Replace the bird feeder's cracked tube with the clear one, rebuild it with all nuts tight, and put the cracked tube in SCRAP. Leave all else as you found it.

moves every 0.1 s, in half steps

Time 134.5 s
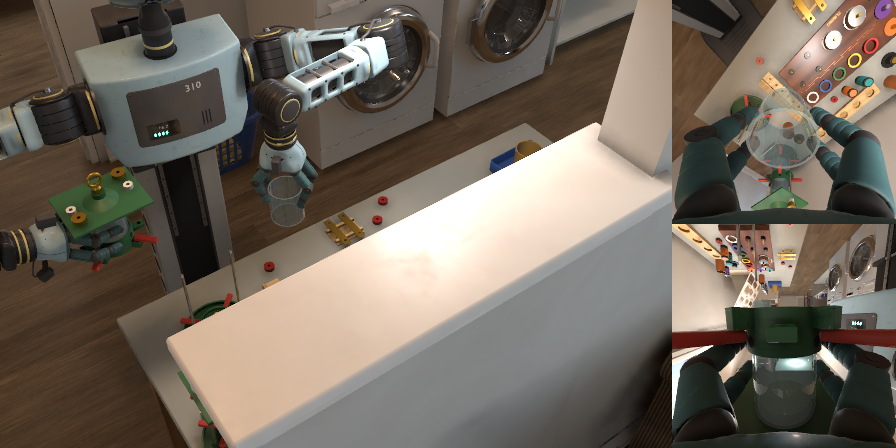C545 R389743492580525555443500582070t519458631i519544631m481539631r481461631e297729521 L470753521500600501597500477053t519533631i519465631m481465631r481534631e520706580

Ri503479498m503482498r503517498 B501474490
Ri503479498m503482498r503517498 B500487495
Ri503479499m503482498r503517499
Ri503479499m503482498r503517499
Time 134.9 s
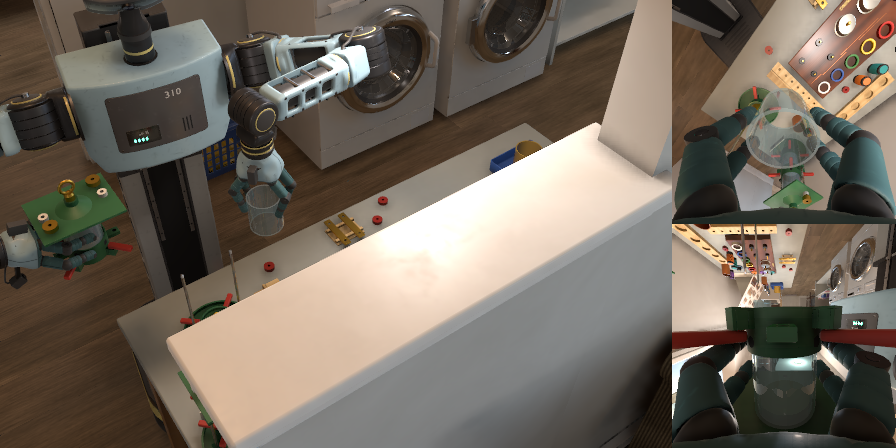C545 R381743489581525553445499583070t519458631i519544631m481539631r481461631e289729519 L462753517500600501597500476053t519533631i519465631m481465631r481534631e514706575

Ri503479498m503482498r503517498
Ri503479498m503482498r503517498
Ri503479498m503482498r503517498
Ri503479498m503482498r503517498 L496498501
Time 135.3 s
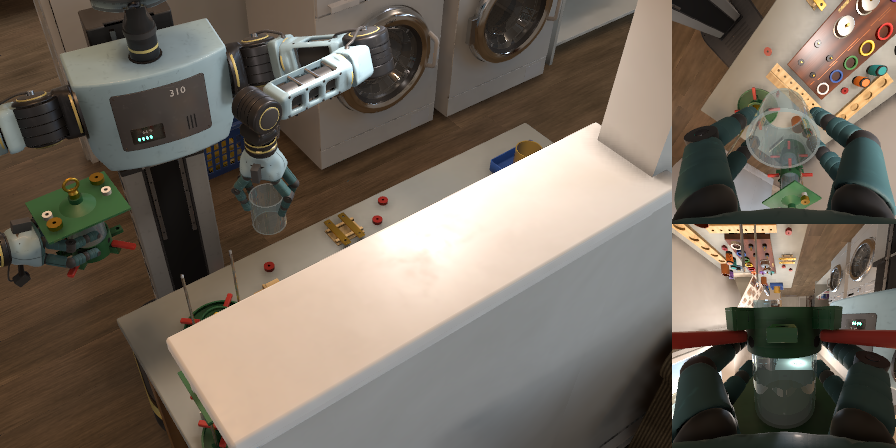C545 R382743489581525554445499583070t519458631i519544631m481539631r481461632e290729520 L463753517500600500597500476053t519533631i519465631m481465631r481534631e514706574

Ri503479498m503482498r503517498
Ri503479498m503482498r503517498
Ri503479498m503482498r503517498
Ri503479498m503482498r503517498
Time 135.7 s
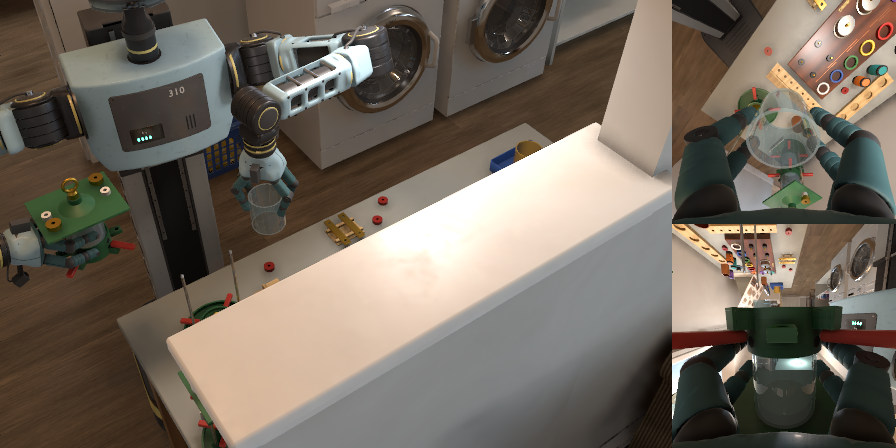C545 R382743489581525553445499583070t519458631i519544631m481539631r481461632e290729520 L463753518500600500597500476053t519533631i519465631m481465631r481534631e514706574

Ri503479498m503482498r503517498
Ri503479498m503482498r503517498
Ri503479498m503482498r503517498 L496498501
Ri503479498m503482498r503517498 L483498493500504500500
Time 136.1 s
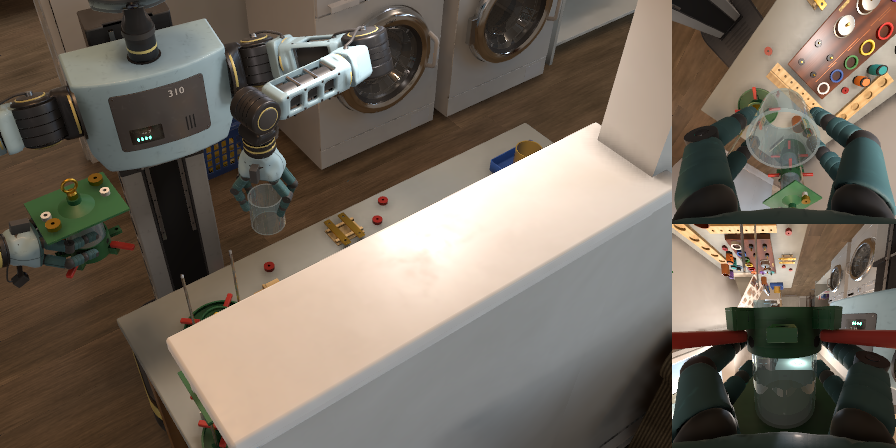C545 R382743489581525554445499583070t519458631i519544631m481539631r481461632e290729520 L463753517500600500597500476053t519533631i519465631m481465631r481534631e514706574

Ri503479498m503482498r503517498 L459498478500510500500
Ri503479498m503482498r503517498 L427498455500518500500
Ri503479498m503482498r503517498 L398498438498524500500
Ri503479498m503482498r503517498 L379500428498526502500
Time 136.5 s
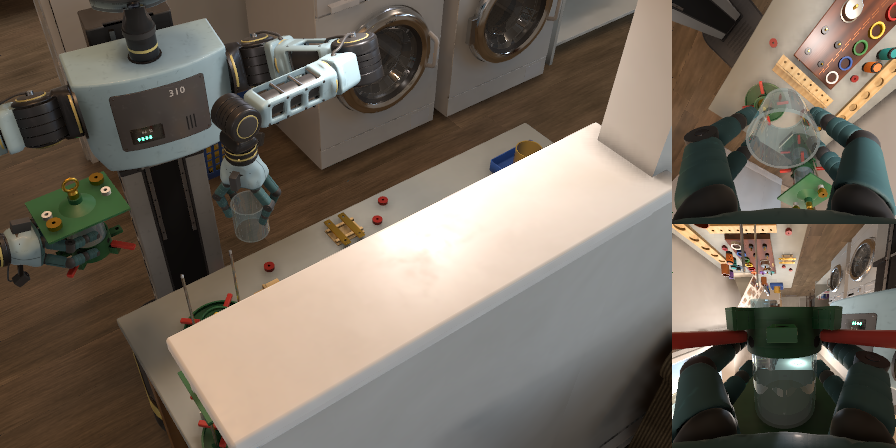C545 R382743489581525553445499583070t519458631i519544631m481539631r481461632e290729520 L453753511500600501595500467053t519533631i519465631m481465631r481534631e506705564

Ri503479498m503482498r503517498 L381504430498526502500
Ri503479498m503482498r503517498 L401516444498522502500
Ri503479498m503482498r503517498 L428528462498516502500
Ri503479498m503482498r503517498 L461528480
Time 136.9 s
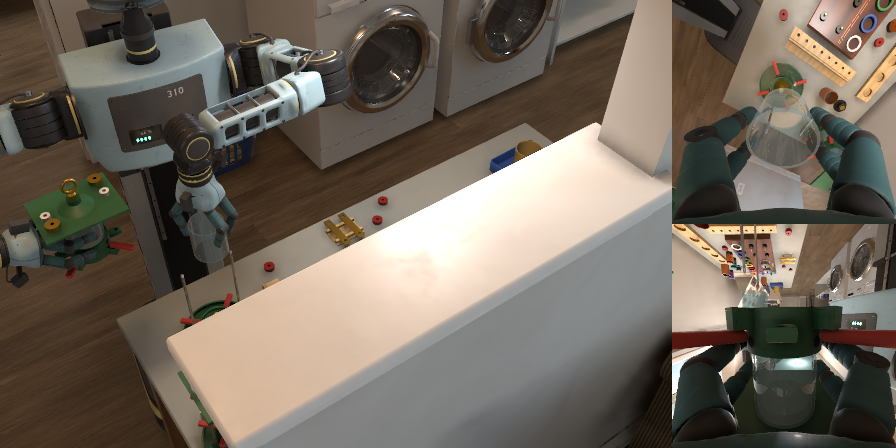C545 R382743489581525554445499583070t519458631i519544631m481539631r481461632e290729520 L434755500500600501589500455053t519533631i519465631m481465631r481534631e492705551

Ri503479498m503482498r503517498 L485520493
Ri503479498m503482498r503517498
Ri503479498m503482498r503517498
Ri503479498m503482498r503517498
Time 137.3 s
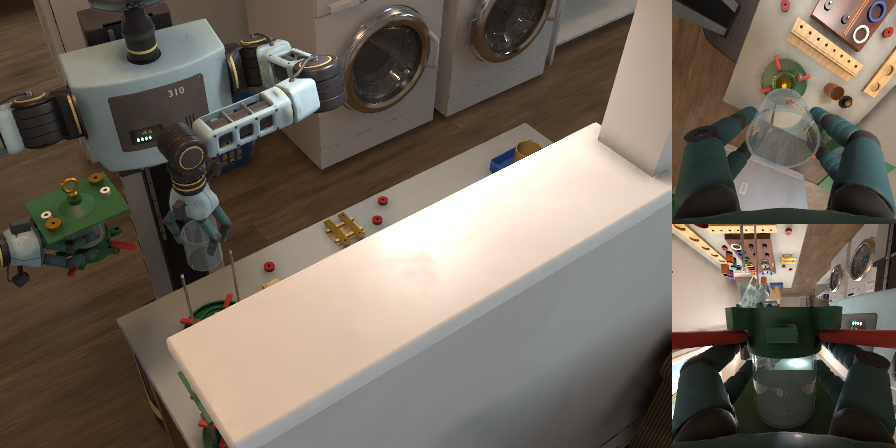C545 R382743489581525554445499583070t519458631i519544631m481539631r481461632e290729520 L432758499500600500589500454053t519533631i519465631m481465631r481534631e490706549

Ri503479498m503482498r503517498
Ri503479498m503482498r503517498
Ri503479498m503482498r503517498
Ri503479498m503482498r503517498
Ri503479498m503482498r503517498
Ri503479498m503482498r503517498 L502508502
Ri503479498m503482498r503517498 L502522502
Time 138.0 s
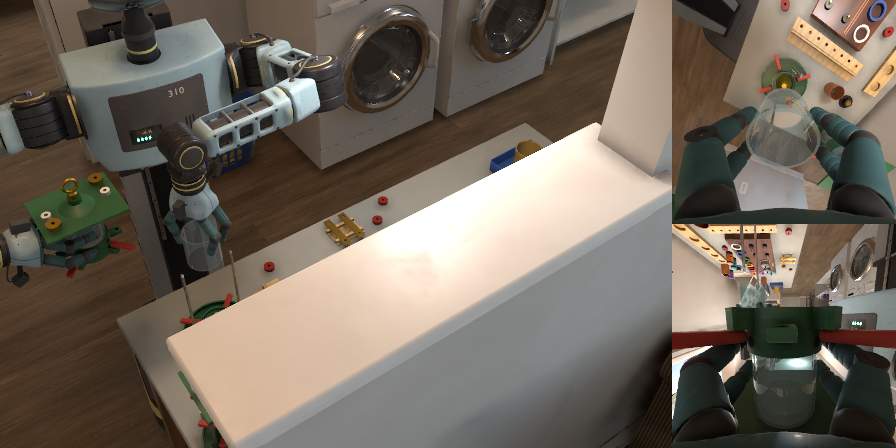C545 R382743489581525553445499583070t519458631i519544631m481539631r481461632e290729520 L432758499500600500589500454053t519533631i519465631m481465631r481534631e491706549

Ri503479498m503482498r503517498 L502544502
Ri503479498m503482498r503517498 L502566502
Ri503479498m503482498r503517498 L501592504
Ri503479498m503482498r503517498 L501610504
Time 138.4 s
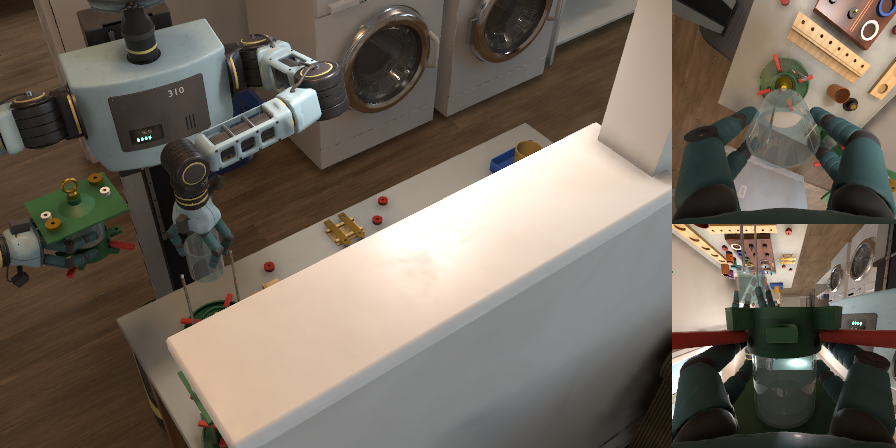C545 R382743489581525553445499583070t519458631i519544631m481539631r481461632e290729520 L432768498500600500589500454053t519533631i519465631m481465631r481534631e491711548

Ri503479498m503482498r503517498 L501620504
Ri503479498m503482498r503517498 L501622504
Ri503479498m503482498r503517498 L499618504
Ri503479498m503482498r503517498 L499610504e492548488
